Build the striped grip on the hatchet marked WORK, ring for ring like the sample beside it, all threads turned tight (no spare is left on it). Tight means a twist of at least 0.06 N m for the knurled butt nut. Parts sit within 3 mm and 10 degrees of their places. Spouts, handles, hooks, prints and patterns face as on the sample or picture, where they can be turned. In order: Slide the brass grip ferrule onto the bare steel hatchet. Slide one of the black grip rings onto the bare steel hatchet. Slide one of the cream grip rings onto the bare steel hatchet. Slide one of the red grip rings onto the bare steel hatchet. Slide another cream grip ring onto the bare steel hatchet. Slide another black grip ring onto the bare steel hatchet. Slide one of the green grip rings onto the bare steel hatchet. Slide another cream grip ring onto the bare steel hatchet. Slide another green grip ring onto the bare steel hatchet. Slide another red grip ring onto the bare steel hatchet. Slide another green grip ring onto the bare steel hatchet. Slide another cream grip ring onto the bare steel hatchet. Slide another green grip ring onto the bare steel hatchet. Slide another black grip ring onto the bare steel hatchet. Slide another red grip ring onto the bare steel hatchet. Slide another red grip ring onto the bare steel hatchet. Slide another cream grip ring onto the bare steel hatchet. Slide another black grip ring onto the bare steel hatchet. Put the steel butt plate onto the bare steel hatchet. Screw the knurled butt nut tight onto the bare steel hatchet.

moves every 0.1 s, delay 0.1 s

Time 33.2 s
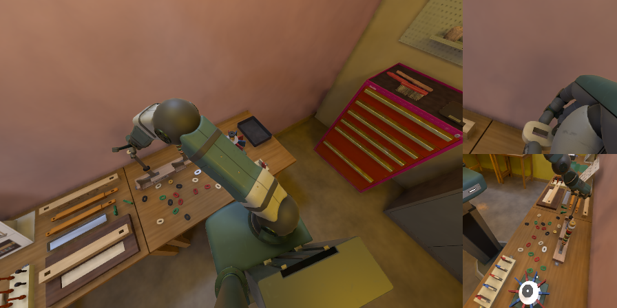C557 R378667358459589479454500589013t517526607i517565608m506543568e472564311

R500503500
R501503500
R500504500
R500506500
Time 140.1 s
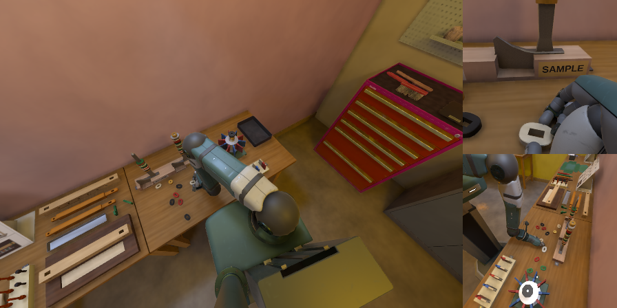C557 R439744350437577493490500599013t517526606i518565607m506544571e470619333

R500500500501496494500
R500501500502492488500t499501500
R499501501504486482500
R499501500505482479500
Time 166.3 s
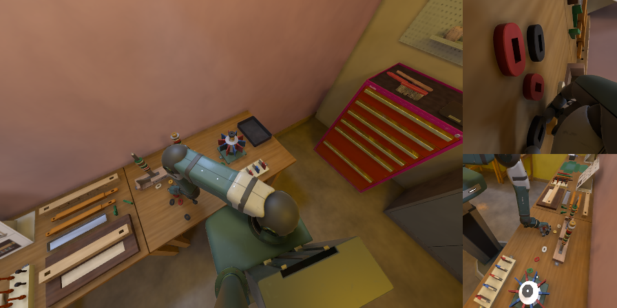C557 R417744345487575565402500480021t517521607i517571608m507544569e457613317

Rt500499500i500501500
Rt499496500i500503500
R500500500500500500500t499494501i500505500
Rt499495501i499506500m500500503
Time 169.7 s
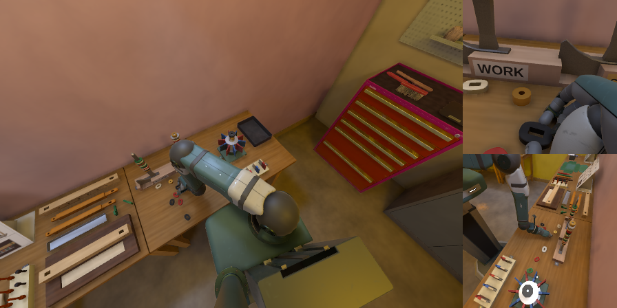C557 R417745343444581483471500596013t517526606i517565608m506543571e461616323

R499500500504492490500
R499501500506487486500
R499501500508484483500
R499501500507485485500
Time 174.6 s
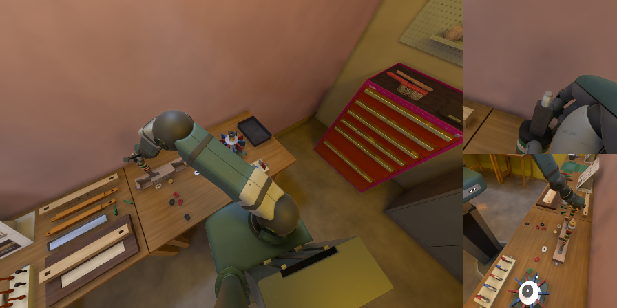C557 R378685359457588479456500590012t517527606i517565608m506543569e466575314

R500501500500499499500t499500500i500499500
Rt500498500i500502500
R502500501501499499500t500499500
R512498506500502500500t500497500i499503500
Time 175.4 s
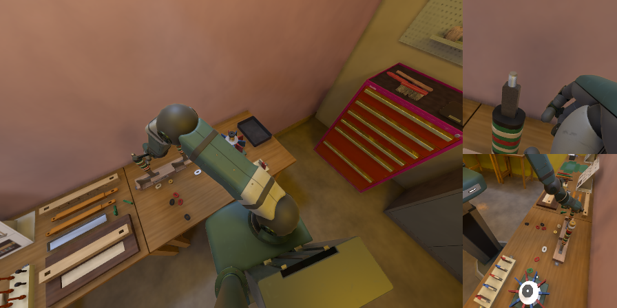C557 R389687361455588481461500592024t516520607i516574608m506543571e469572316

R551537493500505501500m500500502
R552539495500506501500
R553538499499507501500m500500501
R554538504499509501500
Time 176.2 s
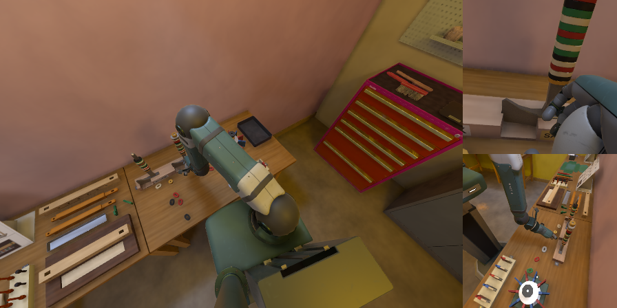C557 R433718362448585492484500599025t516519607i516575608m506543574e474586331

R554534515500513501500
R554533514500513501500
R551531513500512501500
R542526511500511501500
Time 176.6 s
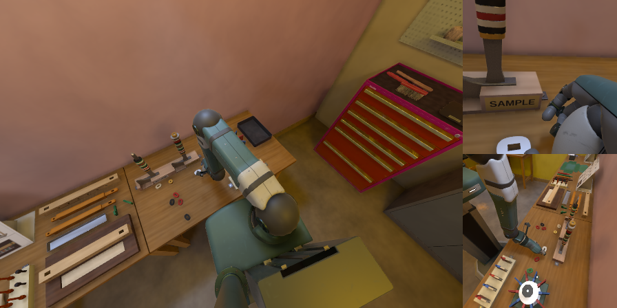C557 R455732368446584501502500600025t516519607i516575608m506543574e481600342

R531519509500508501500
R518510505
hold
R502500501500500500500
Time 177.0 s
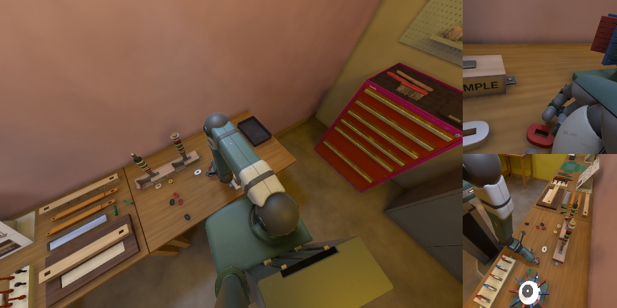C557 R466739371445584506511500599025t516519606i516575608m506543574e489609348

R501499501500500500500
hold
R500500500
R500502504500500500500t500501500i500498499
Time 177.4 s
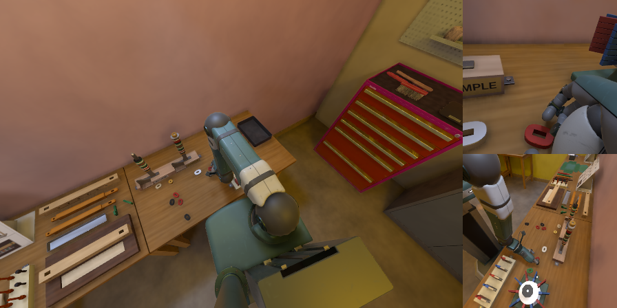C557 R466739371446584506512500599025t516519606i516575608m506543574e489609348

R500506510500501500500t500502500i500497499m500500498
R501509512500502500500t500501500i500499500m500500501
R501510508t500502500i500498500m500500499
R501509503t501503500i501495500m500500501
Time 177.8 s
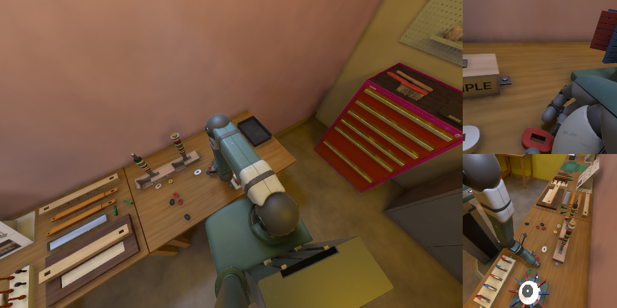C557 R466742374446584507513500599023t516520607i516573607m506543574e490611349

R501508501t501503500
R501506500t501504500i501495500
Ri500495500
Rt500503500i500495500
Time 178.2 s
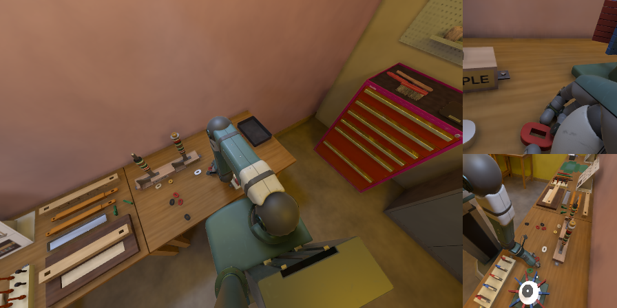C557 R466745375446584507513500599017t517523607i517568607m506543574e490615349

Rt500503500i500495500
Rt500500499i500499500
Ri500499499m500500498
Rt500502499i501497499m500500497
Rt500503500m500500497
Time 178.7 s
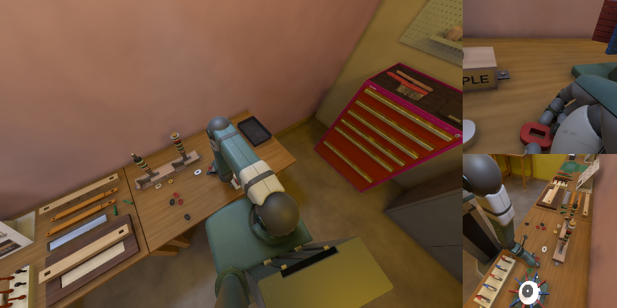C557 R467745375446584507513500599014t517525606i518565608m506543574e490615349

Rm500500497
R500500500500498498500
R499501501499495493500i500497499m500500498
R499501501499490488500
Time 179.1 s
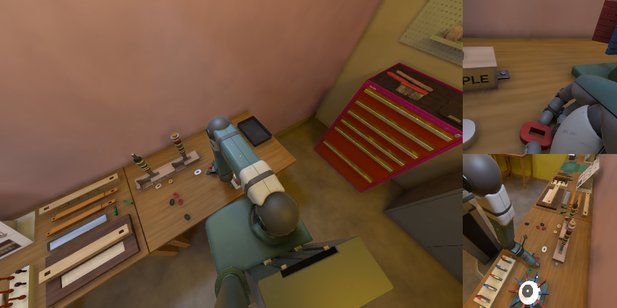C557 R467745375447584507512500599013t518526607i518565608m506543570e490614349

R499501500500486484500
R500502500500485485500
R500502500500488488500
R498495499500491492500
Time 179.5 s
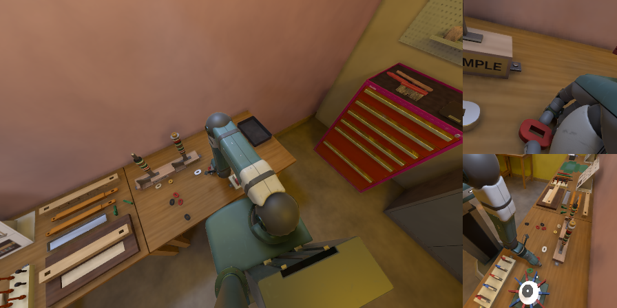C557 R467745375464593498495500600013t519526607i518565608m506543569e490609349

R495483498
R486470495500496500500
R472462489500494502500
R461458485500493502500
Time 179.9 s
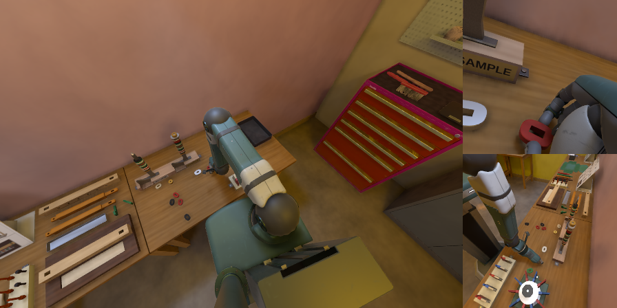C557 R465738374470595495486500599013t518526607i518565608m506543569e488601347

R456457484499492503500
R455457483499492502500
R455457483499492502500
R455458484499493503500
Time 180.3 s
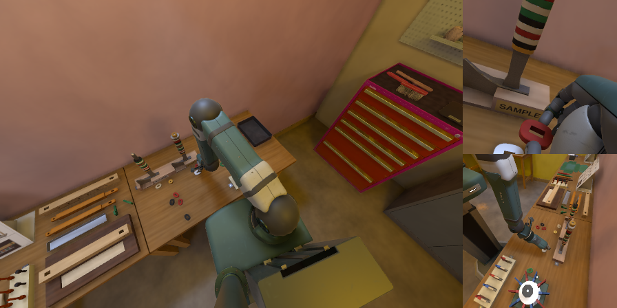C557 R450723368468595492476500597013t518526607i518565608m506543569e481584337

R453458486499493503500
R452458490499494502500
R451459493499495502500
R450461496499495503500
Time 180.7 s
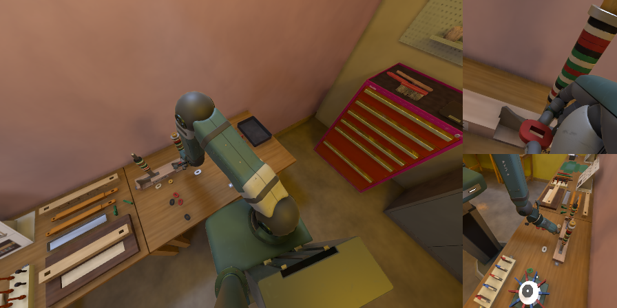C557 R431705363466593488466500594013t518526607i518565608m506543569e478571325

R449461499499496503500
R449462501499496502500
R450462502499497502500
R450462502499497502500
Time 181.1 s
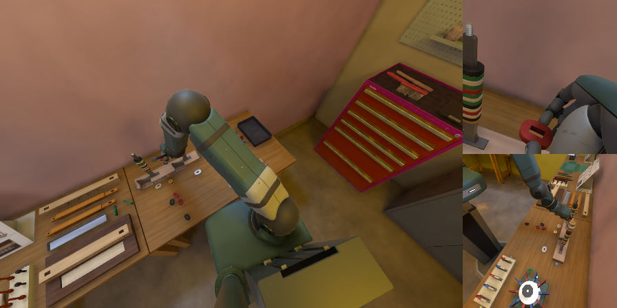C557 R407686362464592484459500591013t518526607i518565608m506543569e477564317

R451463502499497502500
R457467501499498502500
R467475501499499502500
R480485501
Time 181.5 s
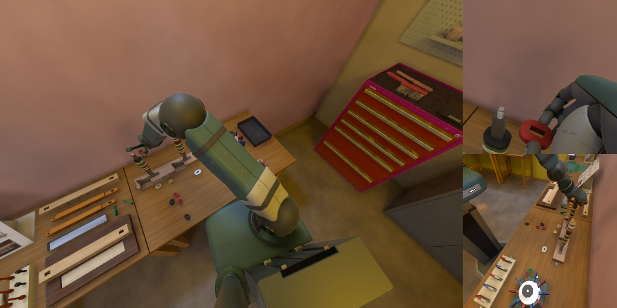C557 R387671363463591481456501590013t518526607i518565608m506543569e474563313

R492493500
hold
R500500499501500501500
hold
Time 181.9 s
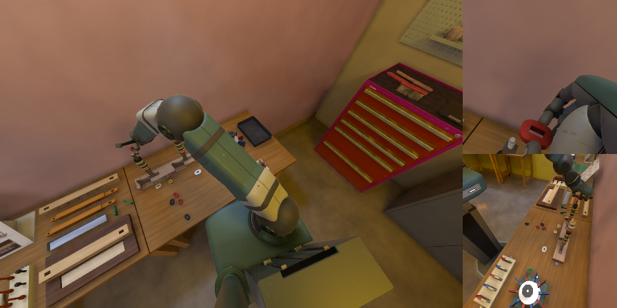C557 R382666364462590480455501590013t518526607i518565608m506543569e474563312

hold
R501500500500500500500
R498500498500499499500
R494501493501496498500
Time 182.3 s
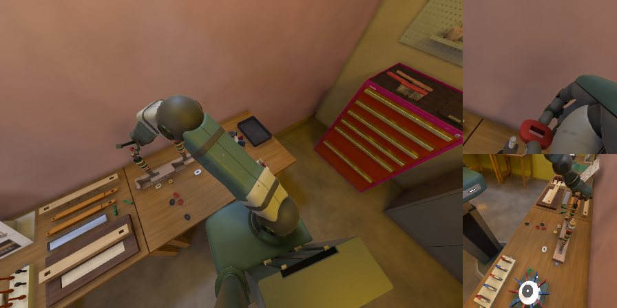C557 R382667363461590481455500589013t518526607i518565608m506543569e474563312

R491502489502494497500
R492502488502494497500
R494501491501496498500
R497502496
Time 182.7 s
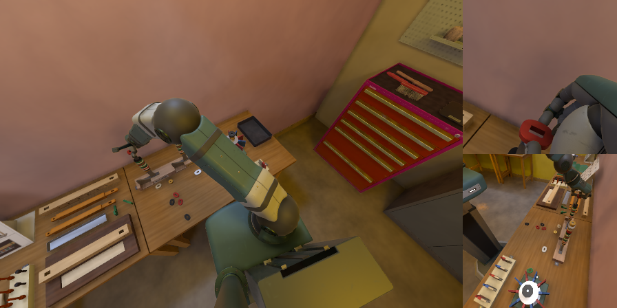C557 R379667360466592480449500586013t518526607i518565608m506543569e472564311

R499503499
R500503500
R500503500
R500505500
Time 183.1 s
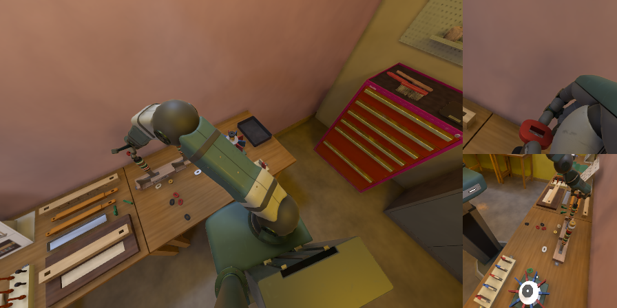C557 R378668359467592480448500585013t518526607i518565608m506543569e471565311

R500507500
R501509500
R501509500499502502500
R501509500497506506500
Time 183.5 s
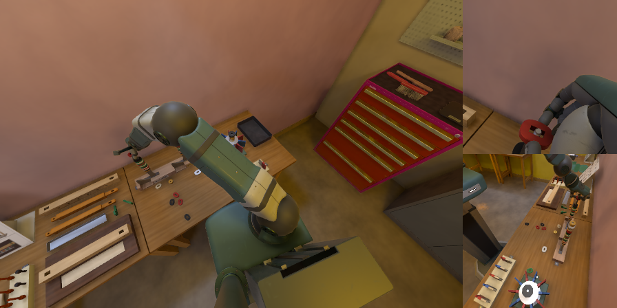C557 R378671359467592480448500585013t518526607i518565608m506543569e470567311

R501515500496507507500
R500523500
R500526500499502501500
R500520500
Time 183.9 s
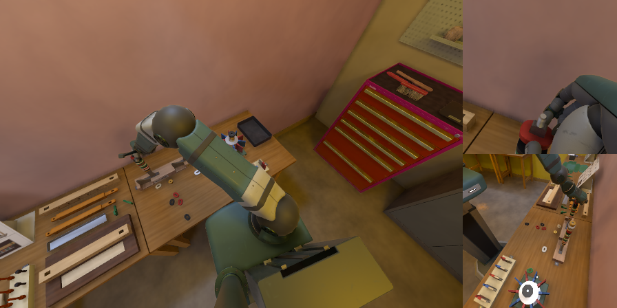C557 R378678359459589479454500589013t517526607i518565608m506543569e468570313

R500511500
hold
hold
R500502500500500500500
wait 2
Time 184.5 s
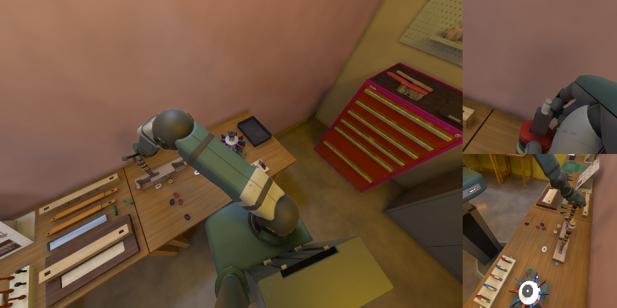C557 R378683359458589479455500589013t517526607i518565608m506543569e466574314

R500501500500499499500t499500500i500498499
Rt499500500i500499500
R500501500501499499500t500498500i500502500
R502500501t500499500i500501500
R511499505500502500500t500497500i500503500
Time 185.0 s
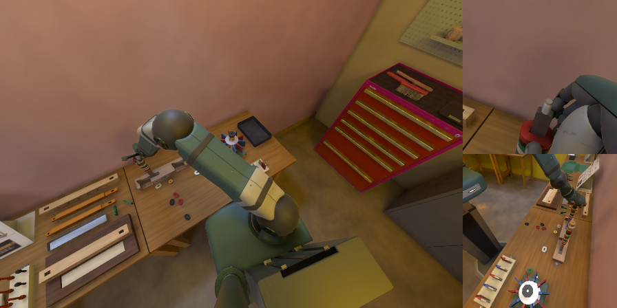C557 R378683359459589479454500589013t517526607i517565608m506543569e467574314

R520499508499504500500t499495500i499506500
R526508502501500498500t498491501i498511500m500500503
R529522493503495494500t499493500m500500504
R528534482505490491500m500500504
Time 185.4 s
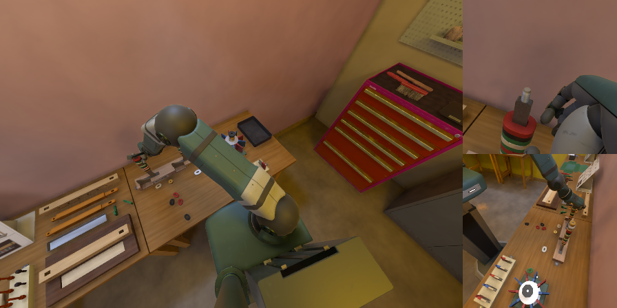C557 R385684360460590480456500590023t516520607i517572608m506543569e469572315

R526542474507486489500m500500503
R525545471508483489500
R525545471508482489500
R525546470509481490500
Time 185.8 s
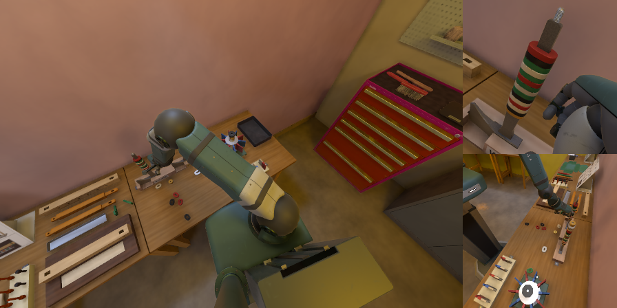C557 R397701351477596483440499580030t516516607i516578608m506543574e466576315

R524545470510480491500
R525545470510480492500
R525545471510480492500
R524543471510480493500
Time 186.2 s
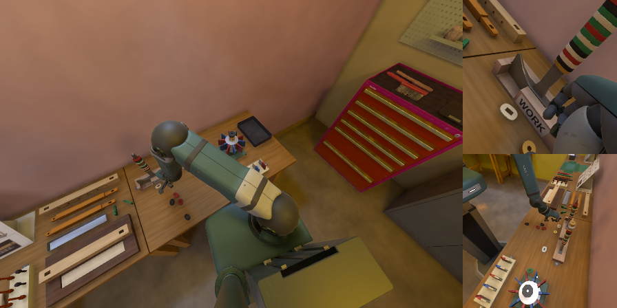C557 R408720339494600493419499559030t516516607i516578608m506543574e461585314

R521539474510481495500
R516530479508485497500
R511521486506490498500
R506510493503495499500
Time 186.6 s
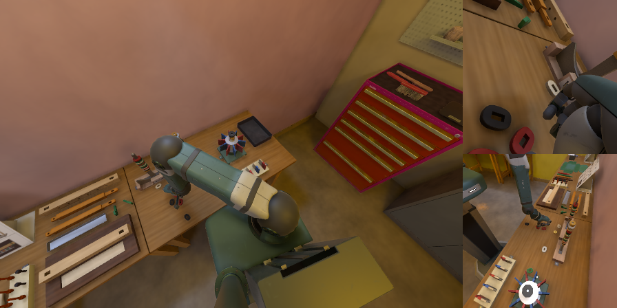C557 R417736329502600506407500538030t516516607i516578608m506543574e456597312

R502503497
hold
hold
R496503506501499499500
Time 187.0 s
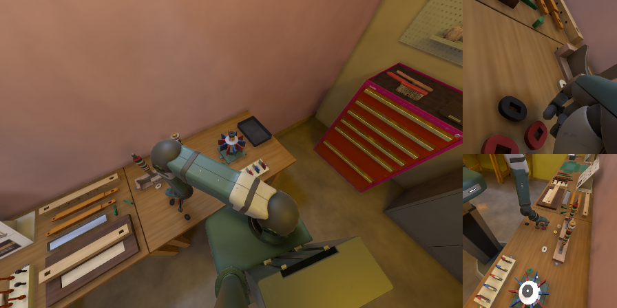C557 R419740327503599510405500531030t516516607i516578608m506543574e455599311

R492507511502498499500
R493509510
R496509506501499500500t501504500i501496500
R499508502t501505500
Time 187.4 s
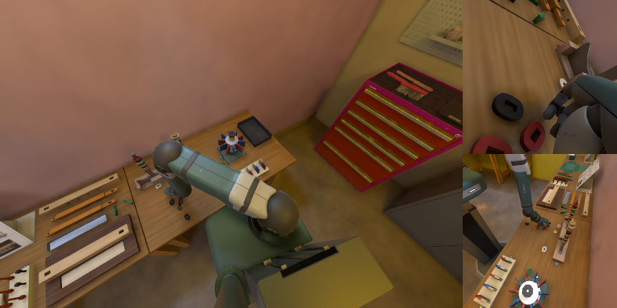C557 R416742330504599512405500530030t516516607i516578608m506543574e455602312

R500507501i501495500
R500504500t500504500i500495500
R500502500i500495500
R501501500t500500499i500499500
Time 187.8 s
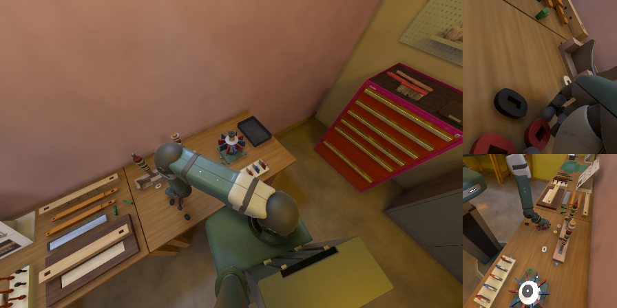C557 R416745330504599513404500529022t517521607i517572608m506543574e455605313

Ri500498499m500500499
Rm500500497
Rt500502499i500497499
Rt500502500m500500497
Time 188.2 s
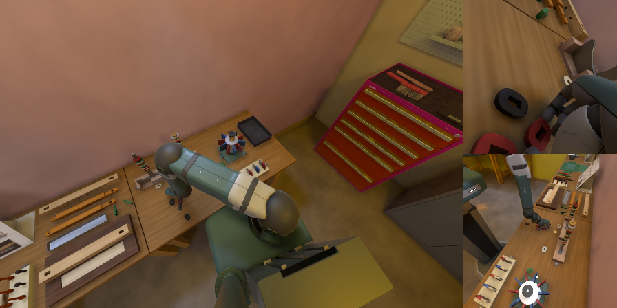C557 R416745330504599513404500529022t517520606i517571607m506543573e455605313

Rm500500497
R500500501499501500500
R498500506496506501500
R497500511493513503500
